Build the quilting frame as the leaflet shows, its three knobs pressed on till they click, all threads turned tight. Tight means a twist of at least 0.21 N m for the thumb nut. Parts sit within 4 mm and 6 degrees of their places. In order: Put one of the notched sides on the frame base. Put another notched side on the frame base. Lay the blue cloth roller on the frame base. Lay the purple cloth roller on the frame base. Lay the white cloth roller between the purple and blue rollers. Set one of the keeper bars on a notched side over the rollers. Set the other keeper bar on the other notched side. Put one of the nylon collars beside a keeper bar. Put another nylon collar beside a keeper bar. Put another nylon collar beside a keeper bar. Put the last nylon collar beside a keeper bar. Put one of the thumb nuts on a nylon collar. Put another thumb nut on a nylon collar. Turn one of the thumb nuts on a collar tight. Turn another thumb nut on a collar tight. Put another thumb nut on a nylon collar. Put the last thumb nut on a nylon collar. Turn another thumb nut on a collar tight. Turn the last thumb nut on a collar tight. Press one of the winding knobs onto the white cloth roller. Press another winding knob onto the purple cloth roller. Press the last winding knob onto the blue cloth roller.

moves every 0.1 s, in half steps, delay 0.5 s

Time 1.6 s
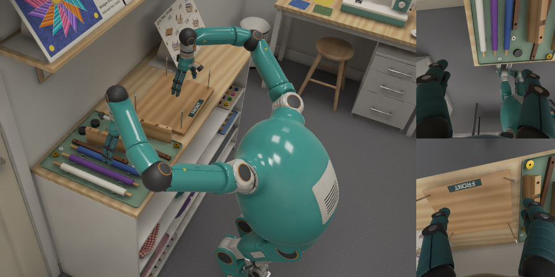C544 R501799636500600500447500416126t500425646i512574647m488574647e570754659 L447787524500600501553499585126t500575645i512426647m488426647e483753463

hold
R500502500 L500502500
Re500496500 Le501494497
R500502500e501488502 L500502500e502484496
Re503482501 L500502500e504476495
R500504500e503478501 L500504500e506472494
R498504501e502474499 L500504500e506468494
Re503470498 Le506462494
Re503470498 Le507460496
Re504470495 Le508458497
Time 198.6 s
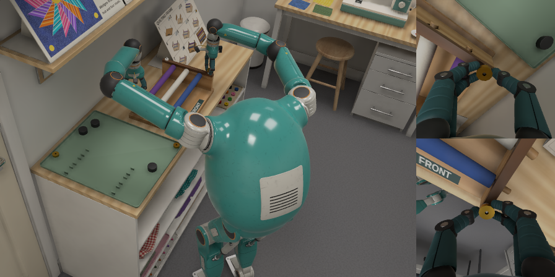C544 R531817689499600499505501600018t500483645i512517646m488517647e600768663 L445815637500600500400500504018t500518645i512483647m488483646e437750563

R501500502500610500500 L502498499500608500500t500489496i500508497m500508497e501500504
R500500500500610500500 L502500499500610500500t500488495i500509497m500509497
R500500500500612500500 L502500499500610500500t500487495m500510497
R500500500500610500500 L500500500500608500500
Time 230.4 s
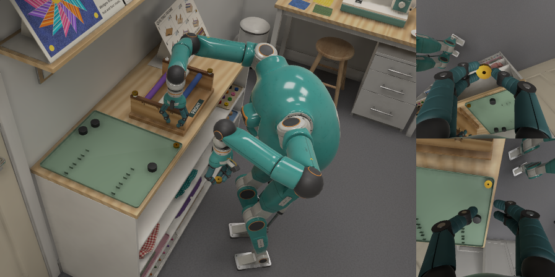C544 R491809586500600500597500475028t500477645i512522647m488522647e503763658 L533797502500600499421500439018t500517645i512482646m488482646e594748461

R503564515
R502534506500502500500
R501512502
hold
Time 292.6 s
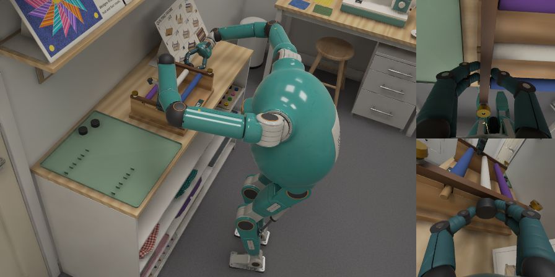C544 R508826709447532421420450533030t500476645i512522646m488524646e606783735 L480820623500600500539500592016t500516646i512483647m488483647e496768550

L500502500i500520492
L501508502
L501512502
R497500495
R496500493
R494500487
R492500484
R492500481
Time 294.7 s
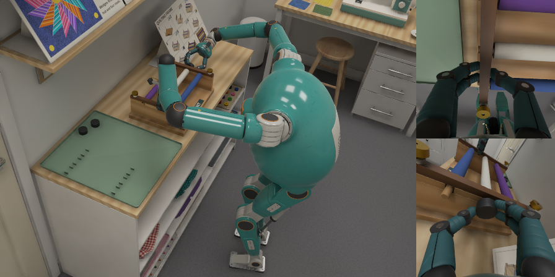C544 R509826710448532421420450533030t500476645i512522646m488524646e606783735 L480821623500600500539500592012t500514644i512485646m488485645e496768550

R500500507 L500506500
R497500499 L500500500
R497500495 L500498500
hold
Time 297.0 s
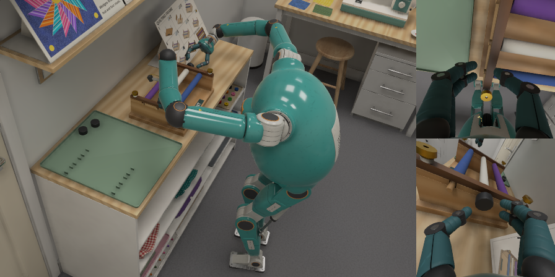C544 R511821716447533422420450533049t500466645i512533647m488532646e607779735 L482810614499600500517500599029t500523645i512477647m488477647e496763538

R422484492563472489500 L520484405501430497500
R424486491565472493500 L519484403499430498500
R426486490564472495500 L519482403499432498500e553472414
R426488490564472498500 L520482405499432498500
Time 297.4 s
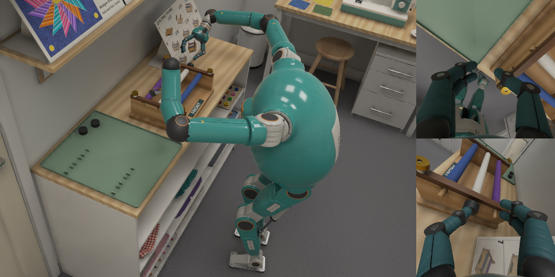C544 R502812716462557427412453508049t500466645i512533647m488533646e591775733 L487807593499600500467500594030t500524645i512477647m488477647e500760517

R427490491564472503500 L520484405499430498500
R426490490564472505500 L520484405499430498500
R430496489562472509500 L520484405499432498500
R436508490557474510500e459502460 L519484406499432498500
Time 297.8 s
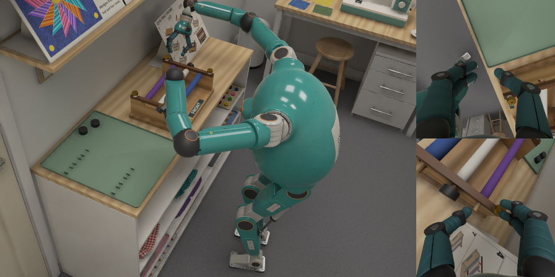C544 R485810715480587455411465470050t500466645i512533647m488533646e566768724 L491803572499600500424499565030t500524645i512477647m488477647e510756497

R448530494547478509500 L517484414499438498500
R463558496530484509500 L513488433498452501500
R479574497518490505500 L508492458498470501500
R490568499 L503496483499488498500
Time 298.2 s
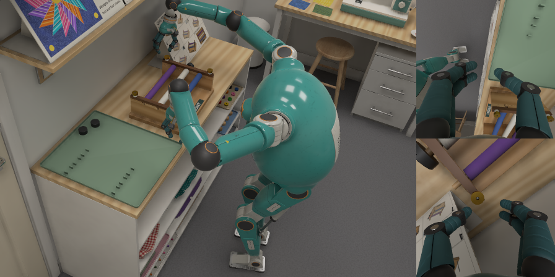C544 R470808714484599495421484441050t500466645i512533647m488533646e551762712 L496800551500600500402500519030t500524645i512477647m488477647e526751480

R497546499
R500524500501500502500 L500502500500500500500
hold
hold
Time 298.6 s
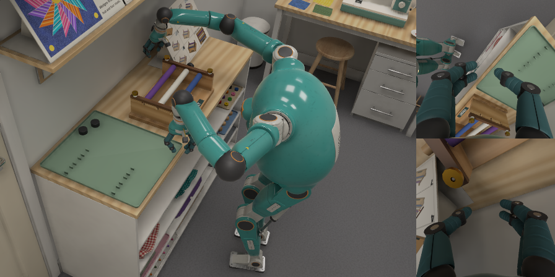C544 R460816713476595522431499427050t500466645i512533647m488533646e547767708 L500797534499600500403499477030t500524645i512477647m488477647e541748472

hold
B501500503
B502500512
B505501526
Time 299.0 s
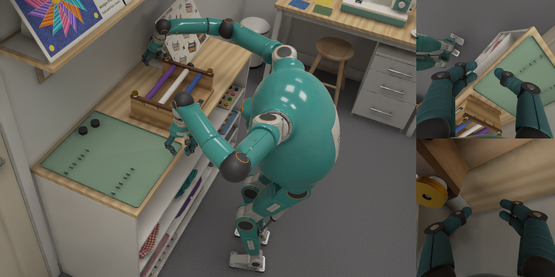C544 R459824713475594524432500427050t500466645i512533647m488533646e547770708 L500797533500600500403500474030t500524645i512477647m488477647e541747471

B508501540
R499500498 B510502553
B512502562
B513502568
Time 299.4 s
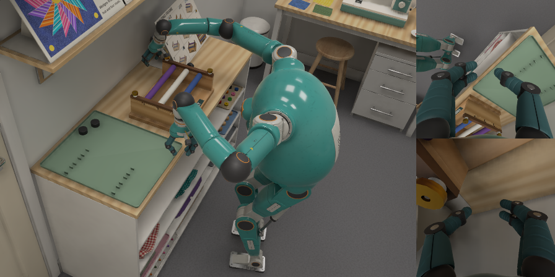C544 R458824712475594524432500426050t500466645i512533647m488533646e545770708 L500797532500600500404500474030t500524645i512477647m488477647e543747470

B513503572
B513503573
B513503570
B512502564
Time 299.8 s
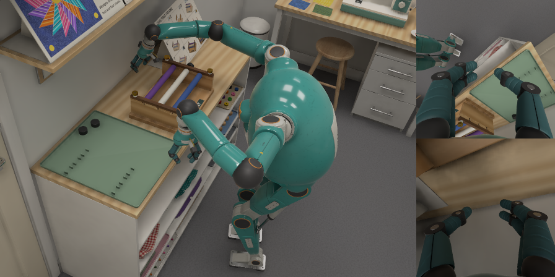C544 R440824692472594520443500418050t500466645i512533647m488533646e525770697 L505797519500600500408500461030t500524645i512477647m488477647e557747462

B511501555
B508501543
B506501530
B503501517
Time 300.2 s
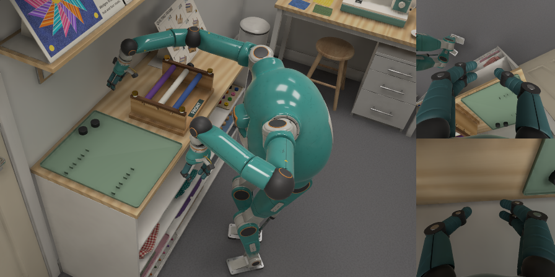C544 R414824648468594513464500407050t500466645i512533647m488533646e498770677 L520797496500600500420500440030t500524645i512477647m488477647e581747455

hold
hold
hold
hold
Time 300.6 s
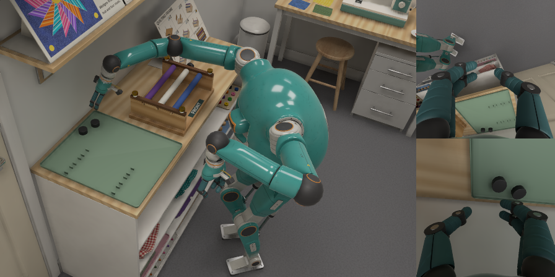C544 R405824623467594509476501403050t500466645i512533647m488533646e484770661 L529797486500600500428500430030t500524645i512477647m488477647e596747453

hold
R497524499
R497546499t500503500i500497500m500497500
R494554499t500500501i500499500m500500501
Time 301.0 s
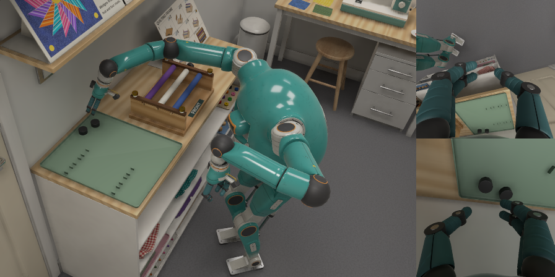C544 R404824620466594508478500402050t500466645i512533647m488533646e483770660 L531797485500600500430500429030t500524645i512477647m488477647e598747452

R494544499t500503500i500497500m500497500
R497528499500498500500t500499500i500501500m500501500
Ri500501500
Ri500501500m500501500
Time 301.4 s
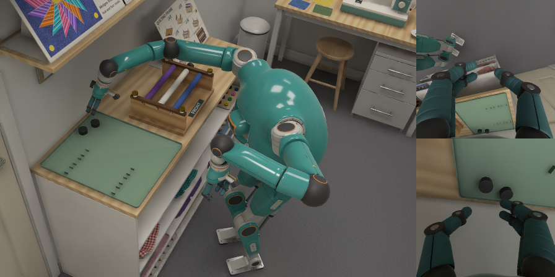C544 R404827620467594508478500402049t500466645i512533647m488533646e483773660 L531797485500600500430500429030t500524645i512477647m488477647e597747452

hold
R500504500
R502516499
R502530499
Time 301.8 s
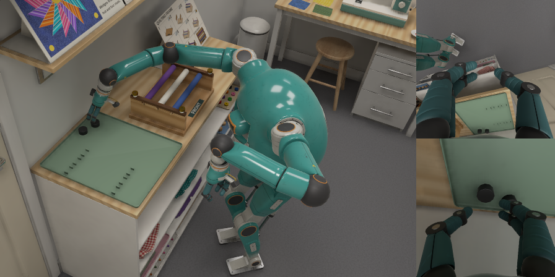C544 R403835620467594508479501402046t500468645i512532647m488531647e483776659 L531797485500600500430500429030t500524645i512477647m488477647e597747452

R502534499
R500534500
R500534500
R500532500
R500518500498500501500
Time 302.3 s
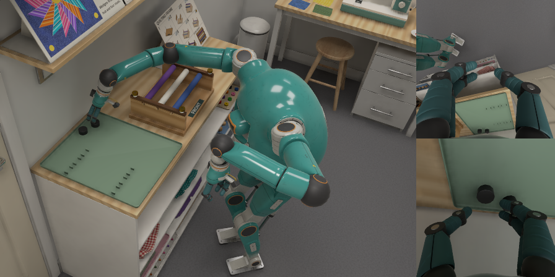C544 R403838619467594508479500402048t500467645i512532647m488532647e483778658 L531797485500600500430500429030t500524645i512477647m488477647e597747452

hold
R501504502
hold
Rt500504500i500496500m500496500
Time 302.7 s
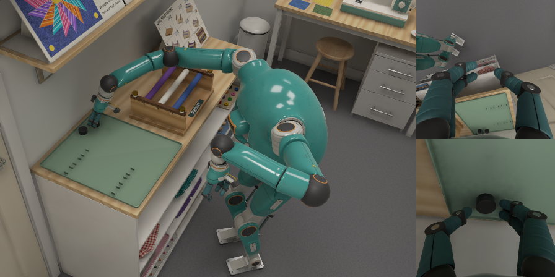C544 R403845619467594508479501402048t500467645i512532647m488532647e483781658 L531797485500600500430500429030t500524645i512477647m488477647e597747452

Ri500495500m500495500
Rt500505500m500495500
Rt500505500i500495500m500495500
Rt500504500i500495500m500495500
Rt500504500m500495500
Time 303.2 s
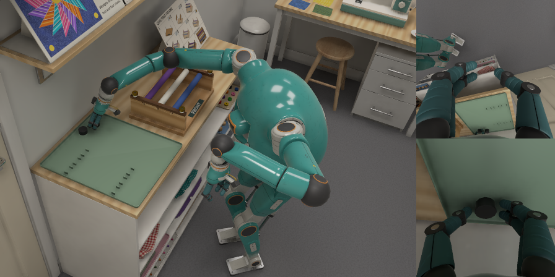C544 R403846619466594507479499402048t500467645i512532646m488532647e483782658 L531797485500600500430500429030t500524645i512477647m488477647e597747452

Rt500499500i500495500m500499500
Rt500499500
Ri500496500
Ri500496500
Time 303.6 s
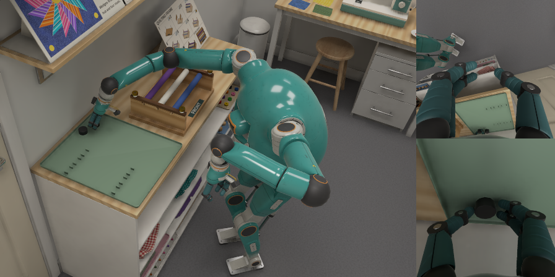C544 R403846619466594507479499402038t500472645i512529646m488526647e483782658 L531797485500600500430500429030t500524645i512477647m488477647e597747452

Ri500496500
Ri500496500
Ri500496500
Rt500505499i500497500m500496499
Rt500515496i500490498m500488497
Rt500524491i500483494m500482494
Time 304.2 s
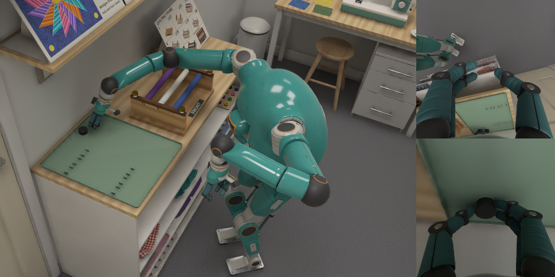C544 R403846619466594507479499402036t500472645i512525646m488525647e483782658 L531797485500600500430500429030t500524645i512477647m488477647e597747452

R501500502t500525490i500480493m500480493 L497500502500504500500
R502478503499502498500t500525490i500479493m500479493 L480504521500518500500
R506452506494502494500t500522492i500481494m500481494 L460508541500536500500
R521432520478508486500t500516495i500485496m500485496 L441510559500556500500
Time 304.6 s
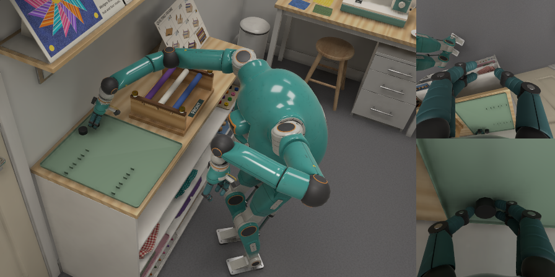C544 R403846619466594507479499402033t500473645i512524646m488524647e483782658 L531797485500600500430500429030t500524645i512477647m488477647e597747452

R538426539460514476500 L430512571500568500500
R549424552448516472500t500518494i500485495m500484495 L425514579500572500500
R554428553442518471500t500521492i500483494m500482494 L425514579501572502500e386520531
R556428552439518471500t500524491i500481493m500480493 L424514577501572502500
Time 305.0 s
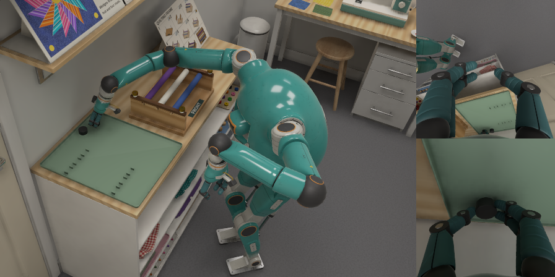C544 R404841620468595505478498402031t500475645i512523646m488523646e483779660 L526798489500600500420500439030t500524645i512477647m488477647e590749452

R556428552438518472500t500525490i500480493m500479493 L426514576501572502500
R554428553437518475500 L426516576501572502500
R557432553437518477500 L424514577499572503500
R557432553436518480500 L424514577499572503500
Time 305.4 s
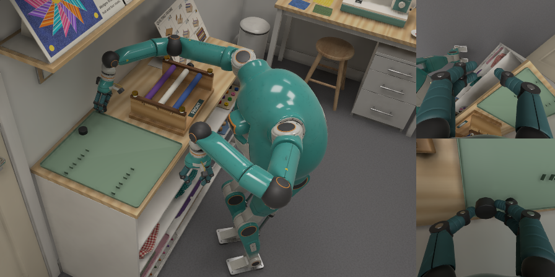C544 R414825629484595474464470412031t500475645i512523646m488523647e489775678 L510800505500600500401500488030t500524645i512477647m488477647e565754456

R557432553436518483500 L424514577499574503500
R555434550435518486500 L427514575500572500500
R554438548439516488500 L428514572500570500500
R545448542448514491500 L426514573501570502500
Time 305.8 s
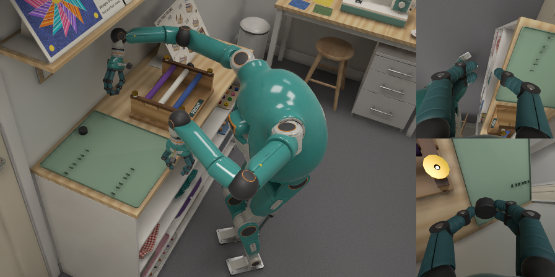C544 R427810638494577436445444438031t500475645i512522646m488523647e501775696 L494803522500600500409500541030t500524645i512477647m488477647e543759467

R532462529461510495500 L428514572501570504500
R518478517478506496500 L439512560499560503500
R506492506492502498500t500520493i500484495m500484495 L455508544501544502500
Rt500517494i500486495m500486495 L475504524501524502500
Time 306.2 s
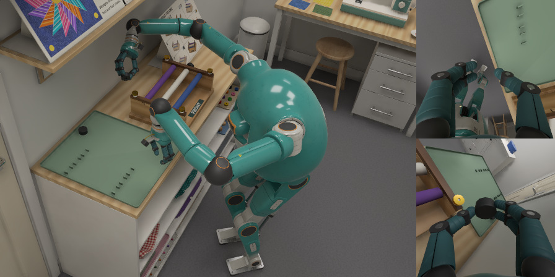C544 R439795649490541409433430475031t500475645i512522646m488523647e518773712 L477806538501600500444501583030t500524645i512477647m488477647e526762484

L490502507
hold
hold
hold
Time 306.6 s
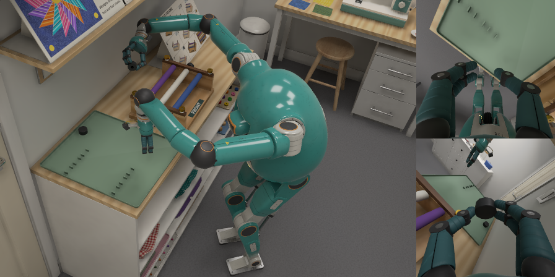C544 R443789652486524404430429492031t500475645i512523646m488523647e525770716 L464809551501600500484500599030t500524645i512477647m488477647e518763501

hold
B500500497
B499499487
B499497473
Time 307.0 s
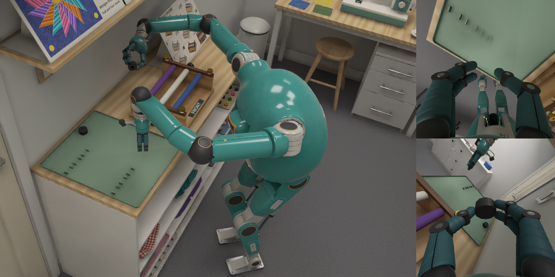C544 R443789652487524404430429492031t500474645i512522646m488523646e525771716 L463809552500600500488500599030t500524645i512477647m488477647e517763503

B499495459
B498494447
B497494437
B497493430
B498493427
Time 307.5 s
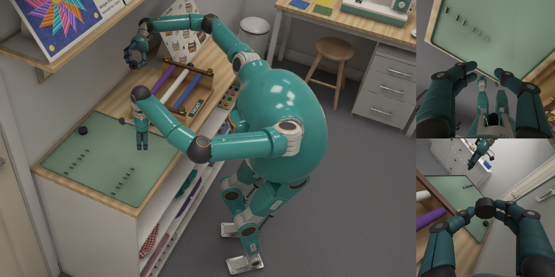C544 R446789658483524405430429495031t500474645i512522646m488523646e530771719 L462809558500600500491500600030t500524645i512477647m488477647e514764506

B498493428
B497493432
B497494438
B498495447
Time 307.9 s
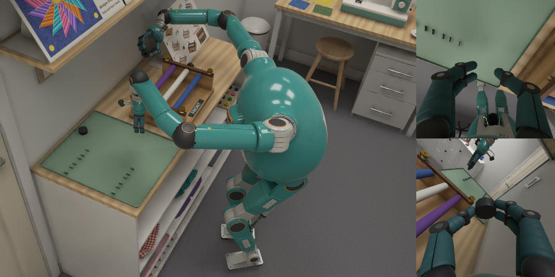C544 R461789687466524409430429508031t500474645i512522646m488523646e555771731 L458809585500600500510500600030t500524645i512477647m488477647e500764525

B499496460
B499497474
B500499489
hold
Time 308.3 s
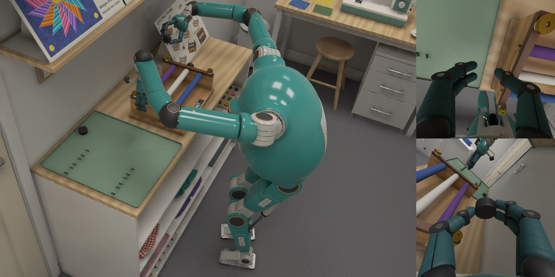C544 R484789716448524418433429522031t500474645i512522646m488523646e585771739 L460809617500600500530500595030t500524645i512477647m488477647e489764549

hold
hold
hold
hold
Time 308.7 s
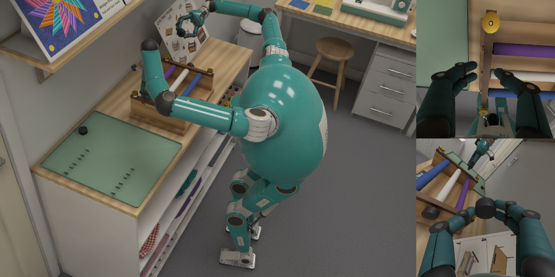C544 R496789726441524423435429528031t500474645i512522646m488523646e598771741 L463809630500600500538500592030t500524645i512477647m488477647e486763559

hold
hold
R500524500 L504514499
R503550501 L508526502500502500500
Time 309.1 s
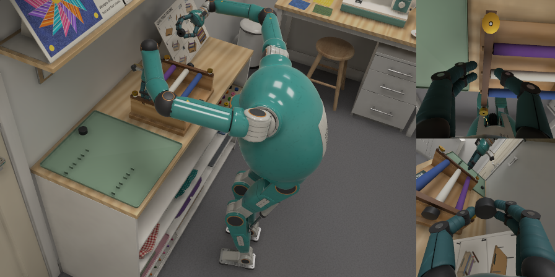C544 R495789726441524423435429527031t500474645i512522646m488523646e597771741 L463809629500600500538500593030t500524645i512477647m488477647e486764559

R503574501 L506522501
R504588499
R504596499
R504596499500502500500 L500500500
R502590496
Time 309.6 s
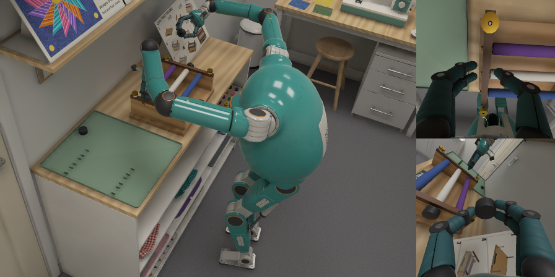C544 R495792726441524423435429527031t500474645i512522646m488523646e598773741 L464811629500600500538500592030t500524645i512477647m488477647e485765559

R500580493
R493552483
R491526475
R492508481
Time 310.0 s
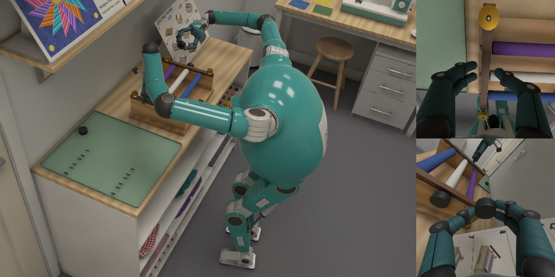C544 R496811726441524423435429528031t500474645i512522646m488523646e597784741 L464813629500600500539500592030t500524645i512477647m488477647e485766558

hold
hold
hold
R498500497 L500508500
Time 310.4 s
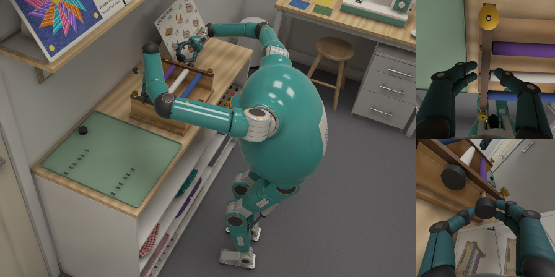C544 R496825723440524423435429528031t500474645i512522646m488523646e596791740 L464813629500600500539500592030t500524645i512477647m488477647e485766558

R493500493 L500516500
R491500489 L501522502
R491500489500498500500 L501524502
R494500487 L500526500
R494500487 L500524500
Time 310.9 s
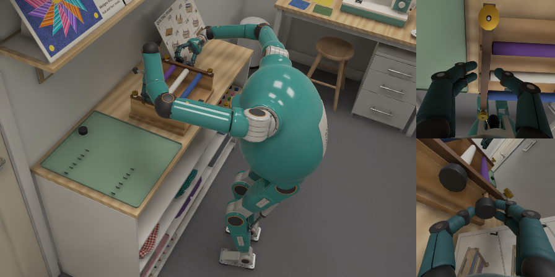C544 R495826722440524423435429528031t500474645i512522646m488523646e596791740 L464813629500600500539500592030t500524645i512477647m488477647e485766558

R494498484 L500514500
R494500484
R493500486
R494500487
